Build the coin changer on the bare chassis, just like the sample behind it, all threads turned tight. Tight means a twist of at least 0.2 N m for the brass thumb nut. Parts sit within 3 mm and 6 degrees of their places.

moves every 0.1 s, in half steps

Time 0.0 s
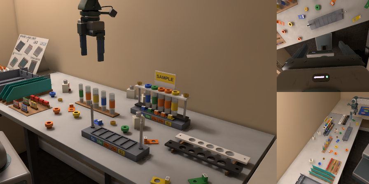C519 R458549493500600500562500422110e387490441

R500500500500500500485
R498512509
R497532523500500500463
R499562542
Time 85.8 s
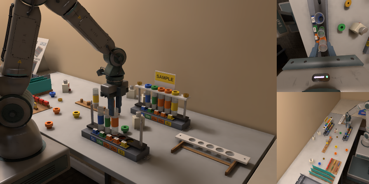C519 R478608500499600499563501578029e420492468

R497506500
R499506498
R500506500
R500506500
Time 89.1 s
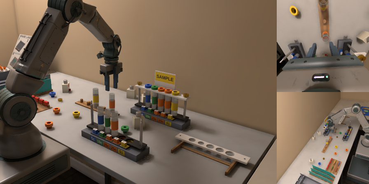C519 R468605568499600499563501578045e437506497

R497518528
R499506508502500499500
hold
hold
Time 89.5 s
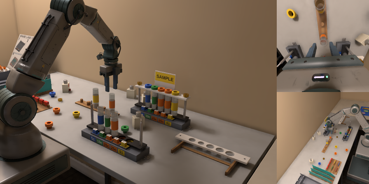C519 R468607572500600500563500578045e438508500

R504518499
R504534499
R504544499
R503542500
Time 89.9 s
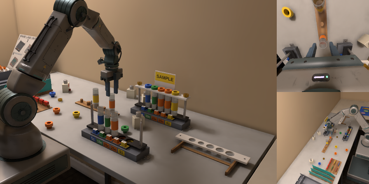C519 R468615572500600500563500578045e440510502

R500530500
R499516498
R500506500
hold
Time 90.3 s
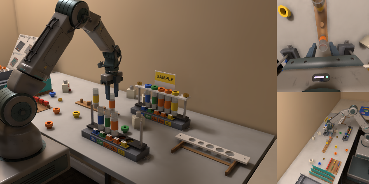C519 R468618572500600500563500578045e441511504

hold
R500500500500500500480
hold
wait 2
R499500498500500500495
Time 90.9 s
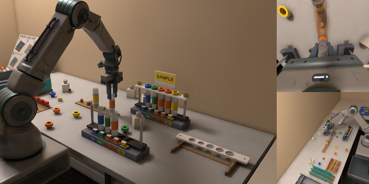C519 R468618572500600500563500578029e441511504

hold
hold
hold
R500480500
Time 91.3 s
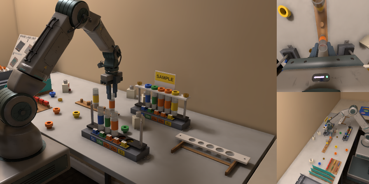C519 R468618572500600500563500578029e441511504

R502456496
R507428477
R510412451
R515412428
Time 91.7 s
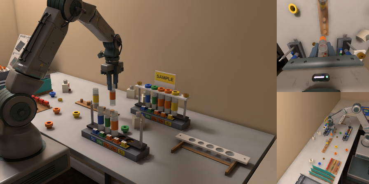C519 R470604567500600500563500578029e436505496

R518422412
R521428407
R522428404
R520430403
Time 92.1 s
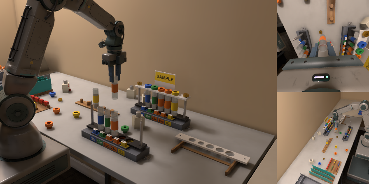C519 R474588547500600501563500578029e427496481

R522436402
R523452396
R525472389
R526488383
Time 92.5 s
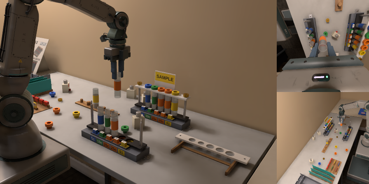C519 R479577521500600501563500578029e416491470

R526496383
R524506385
R523520390497500500500
R517556421
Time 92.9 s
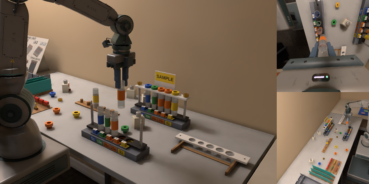C519 R485580498500600500563500578029e410490465

R510594457
R505614483
R502612496
R498584501
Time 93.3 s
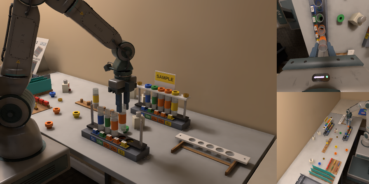C519 R485603494499600499563501578029e420492466

R498550501
R499520498
R500506500
R500500500
hold
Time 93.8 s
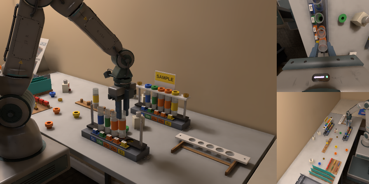C519 R485608494500600499563501578029e424493467

hold
R500502500
R500504500
R498506501
R500506500
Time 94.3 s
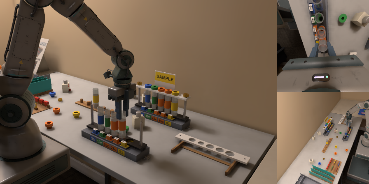C519 R485609494500600499563501578029e424493467

R500506500
R499506498
R499508498
R500508500
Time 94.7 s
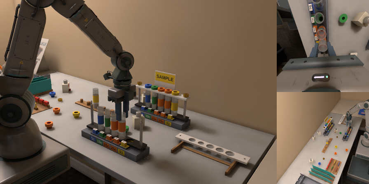C519 R485610494500600499563501578029e425493468

R500506500
R500506500
hold
hold
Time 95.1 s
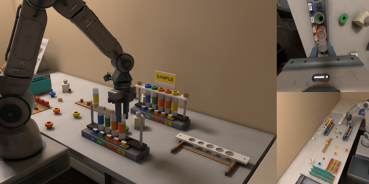C519 R485611494500600499563501578029e426494468

hold
R500500500502500499512
hold
hold
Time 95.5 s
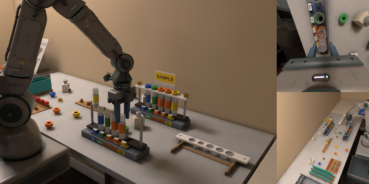C519 R485611494500600500563500578041e426494468

hold
hold
hold
hold
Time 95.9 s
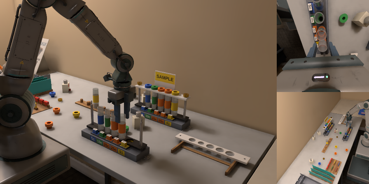C519 R485611494500600500563500578041e426494468

R500474500
R498448507498500501503
R482444539
R468456576500500500503
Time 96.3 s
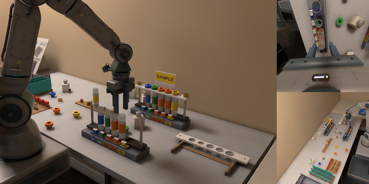C519 R483602499500600500563500578045e420492467

R461474599
R456488606
R455494609
R455496609501500502503
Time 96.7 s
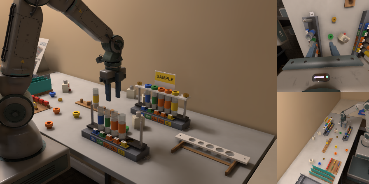C519 R473599522500600499563500578048e419492472

R454496610
R454498610
R455500609
R455504609
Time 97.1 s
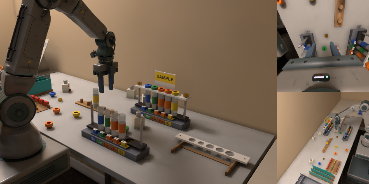C519 R463599546500600500563501578048e423495481

R455508609
R455512609
R454514607
R455516609
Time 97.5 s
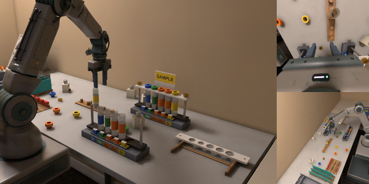C519 R455601567500600500563501578048e428501494

R456518606
R458520602
R466524580
R478526553
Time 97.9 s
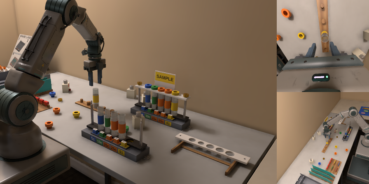C519 R445606589500600499563501578048e430509510

R491516525
hold
hold
hold
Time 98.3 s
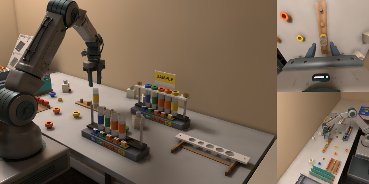C519 R444607591500600500563500578048e430511513

hold
hold
R503516500
R506536501
R504546502
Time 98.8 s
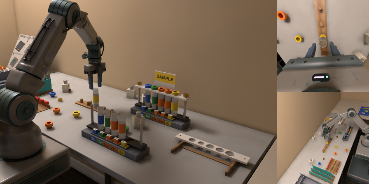C519 R445612591500600500563500578048e431513514

R502542499
R499530498
R500516500
R500506500
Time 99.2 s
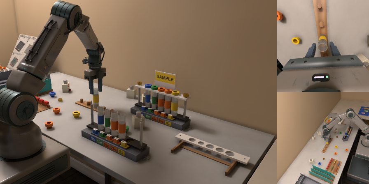C519 R445618591500600500563500578048e432515516

hold
hold
R500500500500500500479
hold
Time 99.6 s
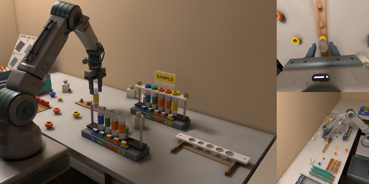C519 R445618591500600500563500578032e432515516

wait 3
R500498500500500500495
hold
hold
R500500500
R500496500
R500480500
R502458496
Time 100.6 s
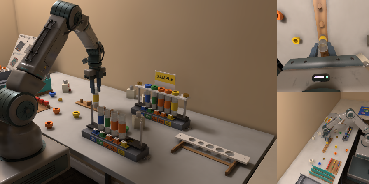C519 R445616591500600500563500578031e432514515

R513432472
R525418445
R537422420
R543434406
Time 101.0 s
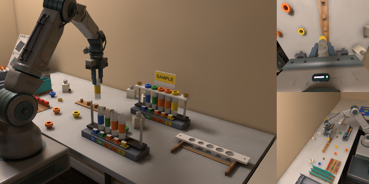C519 R450601580500600500563500578031e430505503

R546442400
R548442399
R546442400
R546444400
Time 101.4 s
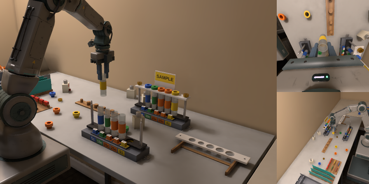C519 R460588559500600500563500578031e424496486

R547446397
R548450396
R549464393
R551480389
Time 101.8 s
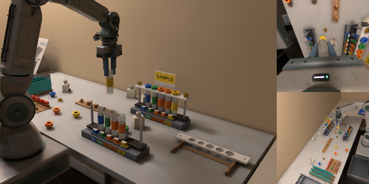C519 R470578536500600501563500578031e416492473

R552492388
R552498388
R554500387
R554502387
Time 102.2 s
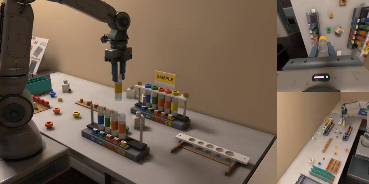C519 R482577512499600500563500578031e412490467

R552504388
R549516393
R537552420
R521592453
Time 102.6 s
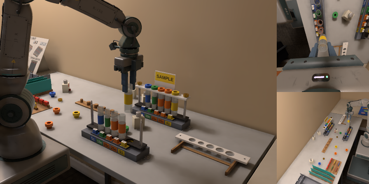C519 R492582490499600501563500578031e415491465

R510616480
R502616493
R498586501
R498552501
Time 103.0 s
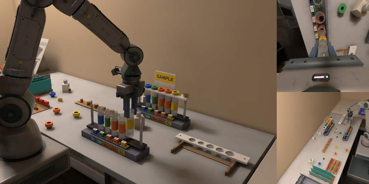C519 R493605488499600500563501578031e426494467

R498522501
hold
hold
hold
R499502498
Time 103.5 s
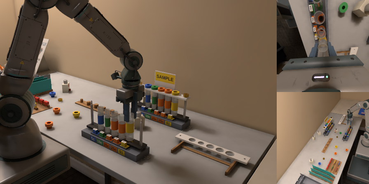C519 R493608488500600500563500578031e428494467

R499504498
R499506498
R499506498
R500506500
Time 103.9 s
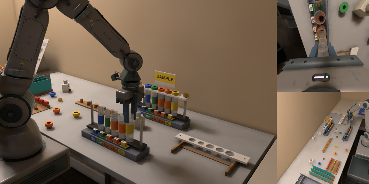C519 R493609487500600500563500578031e429494467

R500506500
R500506500
R500506500
R500506500
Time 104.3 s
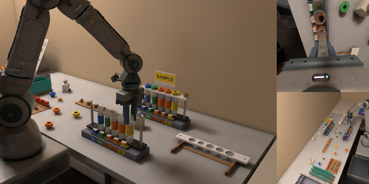C519 R493610487499600500563500578031e430495468

R500508500
hold
hold
hold
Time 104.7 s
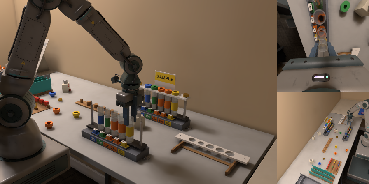C519 R493611487500600500563500578031e430495468

R500500500500498500513
hold
hold
hold
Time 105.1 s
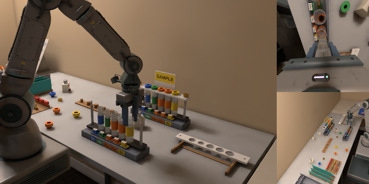C519 R493611487500600500562500578044e430495468

hold
hold
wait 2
R500472500
R507444499500500500505
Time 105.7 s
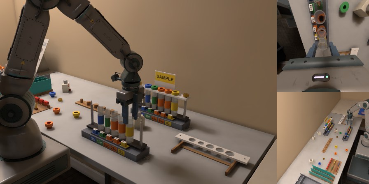C519 R493607487500600500562500578045e429494467

R542434498
R580440498500502500506
R608454499
R616466499500500500505
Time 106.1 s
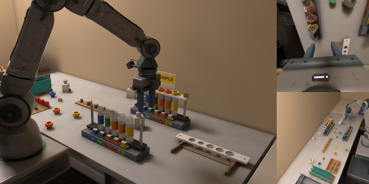C519 R511595487499600500563500578060e433496467

R620474498e586540499
R620482498
R618504499
R614528500
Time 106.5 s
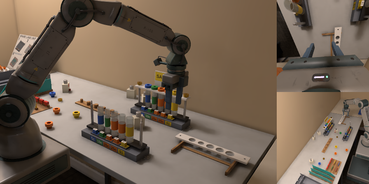C519 R536594487499600500563501578060e453507468

R606556499
R594576497
R586586499
R583592499500502497500
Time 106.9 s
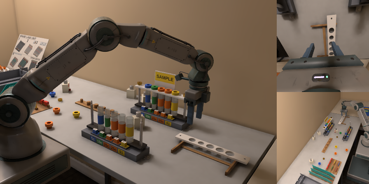C519 R557610487499600499563501578060e472525470

R582594497
R577592498
R560580499502500499500
R538562500
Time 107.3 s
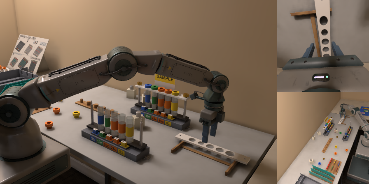C519 R571628487499600500563501578060e486549471

R518532501
R506510501
hold
hold
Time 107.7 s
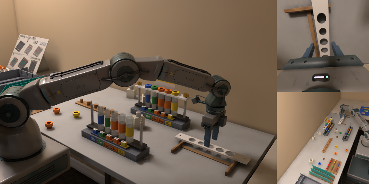C519 R572631487500600500563500578060e488554471

R501512504499500498500
R502524506499498498500
R501528504499498498500
R501522502
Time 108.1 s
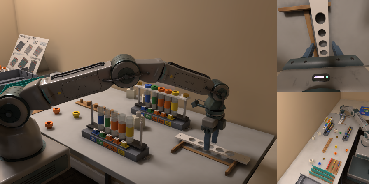C519 R573635487501600499562500578060e488556472

R498516501
R500510503
R500506500
hold
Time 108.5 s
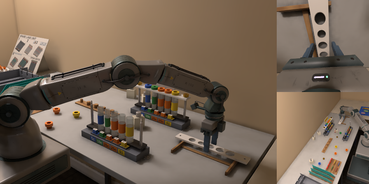C519 R573637488501600499562500578060e489557472

R500500500
R500498500500500500474
hold
R500500500
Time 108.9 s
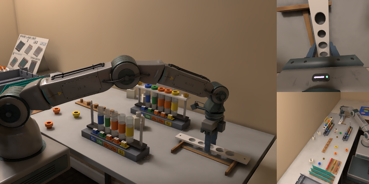C519 R573637488501600499562500578043e489557472

hold
hold
hold
R497478500
R491454502
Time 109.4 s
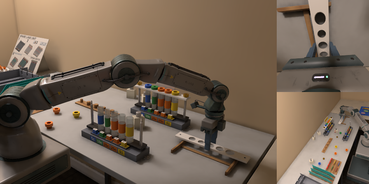C519 R572634488501600499562500578043e488556472

R462428507
R432414510
R413404512
R411406513
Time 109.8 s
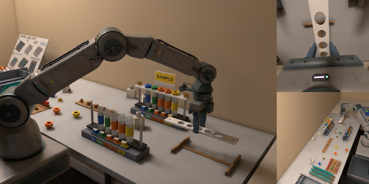C519 R558616489502600499563499578043e478533471

R411410513
R409412513
R403416515
R398426516
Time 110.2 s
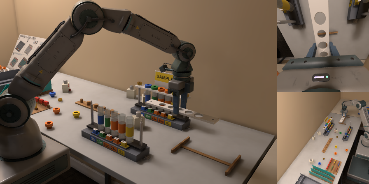C519 R538598492502600500563499578043e460512470

R391448517
R381470517
R377490518
R377504518500500503500
